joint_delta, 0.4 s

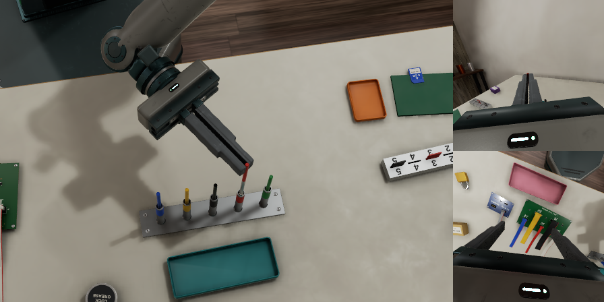R joints 103 58 -93 97 -82 97 -141, 603 -399 174, 0 0 -100, 0 100 0, 128. L joints 106 10 -133 103 -159 102 133, 789 143 205, 92 39 -2, 39 -92 0, 5. Torso joints 637. Camera 1145 -68 1258, -34 17 -93, 34 94 5

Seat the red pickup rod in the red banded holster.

L464486478480484506528495
